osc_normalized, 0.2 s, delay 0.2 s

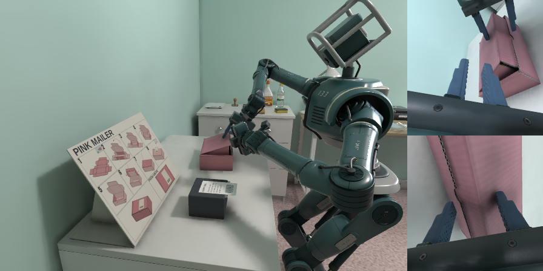R 463 -67 101, 52 6 -85, 85 10 52, 58. L 440 98 173, 42 -89 -19, -37 2 -93, 20. Base. Camera 379 1068 483, 17 -94 -30, -98 -18 -1

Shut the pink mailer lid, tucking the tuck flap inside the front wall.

[-0.021, -0.002, -0.063, -0.009, 0.158, 0.002, -0.06, 0.000, 0.000, 0.000, 0.000, 0.000, 0.000, 0.63, 0.000, 0.000, 0.000]
